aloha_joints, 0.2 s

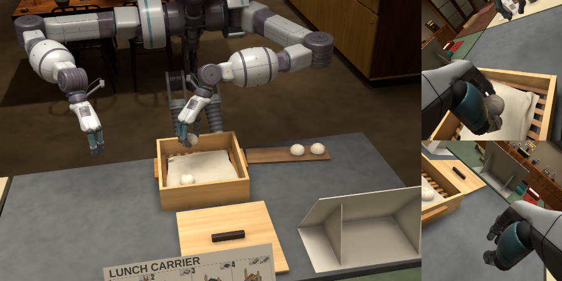R joints -7 95 29 116 78 -49 22, 641 -467 204, 0 0 -100, 98 20 0, 24, tips 21 35 153, 30 80 155, 6 80 154. L joints 112 30 -92 118 57 -62 49, 615 -121 164, -1 1 -100, -69 72 1, 45, tips 22 -23 153, 30 -89 154, 6 -88 154. Torso joints 444. Base. Camera 2046 -291 1125, -82 14 -56, 20 98 -4
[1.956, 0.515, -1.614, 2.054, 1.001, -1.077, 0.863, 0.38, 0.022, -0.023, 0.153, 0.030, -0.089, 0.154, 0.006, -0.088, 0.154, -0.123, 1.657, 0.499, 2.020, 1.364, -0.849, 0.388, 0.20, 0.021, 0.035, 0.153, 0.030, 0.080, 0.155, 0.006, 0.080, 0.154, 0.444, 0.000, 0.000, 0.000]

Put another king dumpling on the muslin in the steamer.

[1.924, 0.458, -1.633, 2.006, 0.964, -1.051, 0.851, 0.26, 0.022, -0.027, 0.152, 0.030, -0.087, 0.154, 0.006, -0.087, 0.154, -0.122, 1.656, 0.500, 2.022, 1.364, -0.848, 0.389, 0.20, 0.021, 0.036, 0.153, 0.030, 0.080, 0.155, 0.006, 0.081, 0.154, 0.444, 0.000, 0.000, 0.000]
